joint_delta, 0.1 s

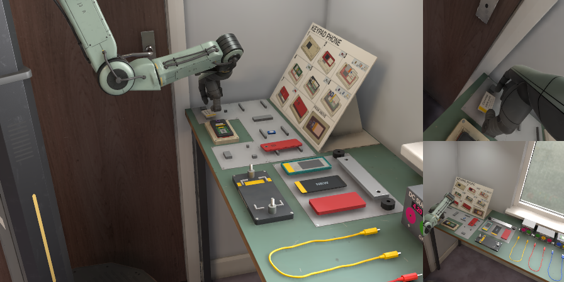R joints 17 10 90 37 -97 -83, 531 -10 31, 0 0 -100, 32 95 0, 30, tips 21 22 130, 22 90 131, 8 52 89, -13 48 80. Torso joints 721. Camera -404 -1189 667, 55 70 -45, 77 -64 -4

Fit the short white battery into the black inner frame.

R500498491499509494499t500500500i500500500m500500500r500500499
